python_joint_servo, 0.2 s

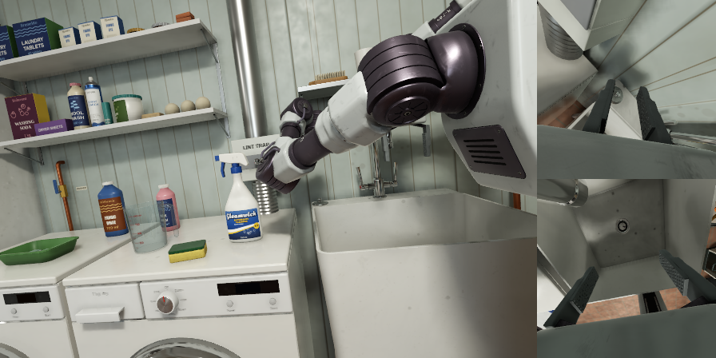R joints 138 -13 -139 85 -30 50 -164, 511 60 493, 0 0 -100, 0 -100 0, 104. L joints 58 39 -20 96 -83 -63 139, 702 356 496, 82 19 -54, 44 -81 39, 36. Torso joints 685. Camera -364 356 562, 98 15 -10, 13 -98 -13
right.servo_j([2.402, -0.230, -2.427, 1.487, -0.516, 0.874, -2.868])
right.gripper.move(0.104)
left.servo_j([1.014, 0.687, -0.357, 1.679, -1.452, -1.095, 2.425])
left.gripper.move(0.036)
torso.move(0.685)

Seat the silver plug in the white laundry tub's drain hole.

right.servo_j([2.403, -0.230, -2.427, 1.486, -0.516, 0.877, -2.869])
left.servo_j([1.128, 0.649, -0.568, 1.476, -1.406, -1.039, 2.341])
torso.move(0.684)
